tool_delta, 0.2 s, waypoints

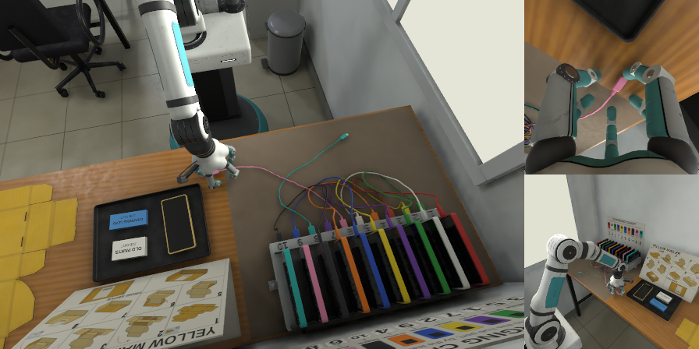R -144 758 334, 11 99 2, 12 -3 99, 61, tips 0 -38 147, 39 -13 148, 22 31 146, -23 31 147, -37 -12 147. Base. Camera 1599, -2 92 39, 100 2 0

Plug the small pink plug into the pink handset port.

R502501504499499500500t500500500i504498501m500500500r499501499l500500500 B500500500
